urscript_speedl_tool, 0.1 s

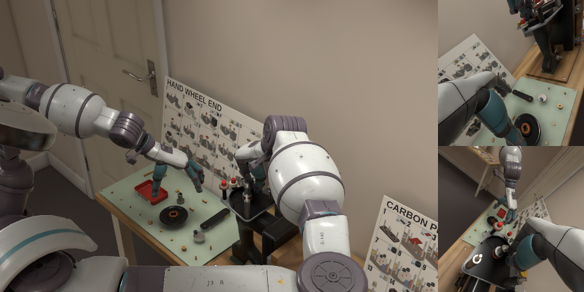R 57 911 1160, 11 99 6, -60 2 80, 0, tips 21 49 153, 25 68 155, 9 55 85. L -174 1043 1328, 3 100 0, -98 3 -19, 113, tips 21 9 153, 34 -125 155, 10 -124 154. Base. Camera 1948, -2 56 83, 100 4 0

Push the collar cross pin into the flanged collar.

speedl(in_tool([0.000, 0.000, 0.000, 0.00, 0.00, 0.00]), a=5) # right
rq_move(255) # right
set_thumb([0.000, 0.000, 0.000]) # right
set_index([0.000, 0.000, 0.000]) # right
set_middle([0.000, 0.000, 0.000]) # right
speedl(in_tool([-0.023, 0.049, 0.107, -0.02, -0.02, -0.03]), a=5) # left
rq_move(10) # left
set_thumb([0.000, 0.000, 0.000]) # left
set_index([0.000, 0.000, 0.000]) # left
set_middle([0.000, 0.000, 0.000]) # left
set_base([0.000, 0.000, 0.00])
